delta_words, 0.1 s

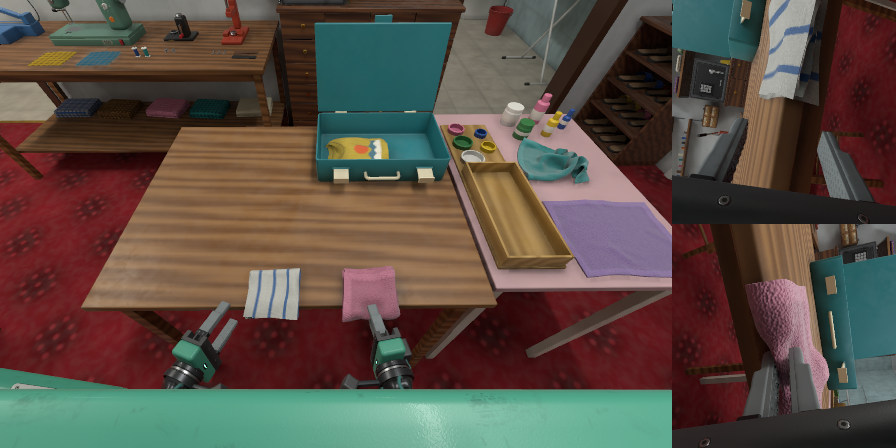R 82 626 241, -20 20 96, 0 -98 21, 10. L -243 636 237, 34 17 93, 0 98 -18, 62. Base. Head 0 52. Camera 634, 0 79 62, 100 0 0

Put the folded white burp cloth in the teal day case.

R down 1 tipaway 0 close 5 L right 12 down 2 away 3 tipaway 6 B500500500
